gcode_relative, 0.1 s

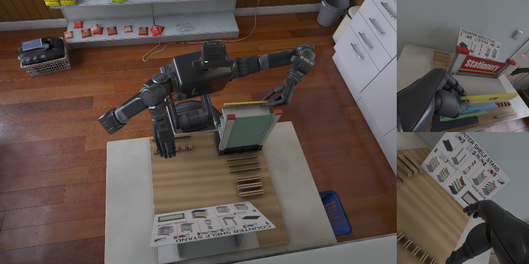R 471 -282 1036, 0 0 -100, 100 0 0, 96, tips 15 -12 123, 21 106 124, 4 106 125, -13 107 122, -28 104 102. L 438 159 1097, -16 -84 -52, -99 12 10, 0, tips 15 -38 124, 16 -55 125, 7 -45 63, -10 -43 56, -22 -42 51. Base. Camera 940 -352 1981, -44 19 -88, 32 95 4

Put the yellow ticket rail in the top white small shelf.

T2 G91 G1 X0.2 Y0.5 Z-1.5 A0.7 B0.1 C-0.1 S0.0
